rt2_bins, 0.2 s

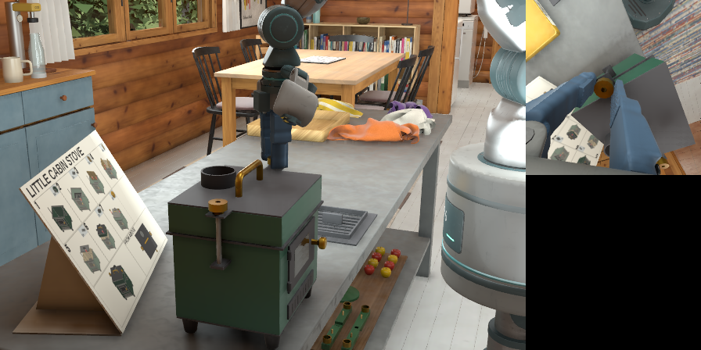R 517 95 256, 1 0 -100, -40 91 0, 29. Base. Camera 479 1291 590, 5 -96 -29, -100 -5 0

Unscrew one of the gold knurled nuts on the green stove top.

0 125 125 128 129 128 217 252 128 128 128
